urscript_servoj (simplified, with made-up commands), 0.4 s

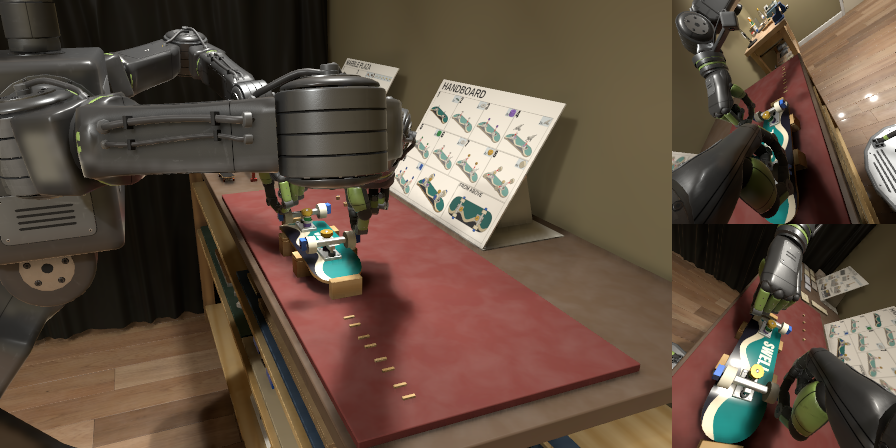R joints 98 42 -105 104 108 -44 -24, 452 -68 81, 0 0 -100, 21 98 0, 0, tips 17 40 106, 19 50 107, 6 45 65, -10 42 58, -21 41 53. L joints 103 50 -111 128 86 -39 7, 357 75 78, 0 -1 -100, -31 95 -1, 0, tips 17 -39 104, 21 -49 105, 7 -45 63, -10 -43 56, -22 -42 51. Torso joints 402. Base. Camera 136 -851 425, 31 88 -36, 94 -34 -1
right: servoj([1.7114, 0.7280, -1.8328, 1.8118, 1.8904, -0.7753, -0.4181])
right: rq_move(255)
right: set_thumb([0.017, 0.040, 0.106])
right: set_index([0.019, 0.050, 0.107])
right: set_middle([0.006, 0.045, 0.065])
right: set_ring([-0.010, 0.042, 0.058])
right: set_little([-0.021, 0.041, 0.053])
left: servoj([1.8002, 0.8809, -1.9392, 2.2398, 1.4960, -0.6816, 0.1149])
left: rq_move(255)
left: set_thumb([0.017, -0.039, 0.104])
left: set_index([0.021, -0.049, 0.105])
left: set_middle([0.007, -0.045, 0.063])
left: set_ring([-0.010, -0.043, 0.056])
left: set_little([-0.022, -0.042, 0.051])
set_torso([0.402])
set_base([0.000, 0.000, 0.0000])

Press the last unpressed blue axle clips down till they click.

right: servoj([1.7108, 0.7273, -1.8329, 1.8099, 1.8908, -0.7753, -0.4191])
right: set_thumb([0.018, 0.043, 0.105])
right: set_index([0.020, 0.047, 0.105])
left: servoj([1.7933, 0.8797, -1.9386, 2.2245, 1.5415, -0.6857, 0.0476])
left: set_thumb([0.018, -0.046, 0.103])
left: set_index([0.021, -0.045, 0.104])
left: set_ring([-0.011, -0.043, 0.055])
left: set_little([-0.021, -0.042, 0.051])
set_base([0.000, 0.000, 0.0001])
